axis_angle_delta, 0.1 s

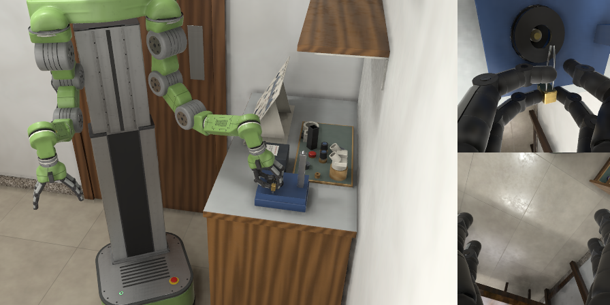R 372 -269 123, 0 0 -100, 0 100 0, 126, tips 18 -74 147, 18 74 147, -18 74 147, -18 -74 147. L 470 469 88, 10 29 -95, 50 81 30, 10, tips 19 39 147, 18 13 127, -18 4 139, -18 30 148. Base. Camera 1807 -93 1155, -80 24 -54, 30 95 -1

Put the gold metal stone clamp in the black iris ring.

right position: 0.0 0.0 0.0
left position: -0.1 0.0 -0.6; rotation: -0.48 0.82 0.30 0.2; thumb: 0.0 0.0 0.0; index: 0.0 -0.1 0.0; middle: 0.0 0.6 -0.3; ring: 0.0 -0.8 -0.1
base: 0.0 0.0 0.0
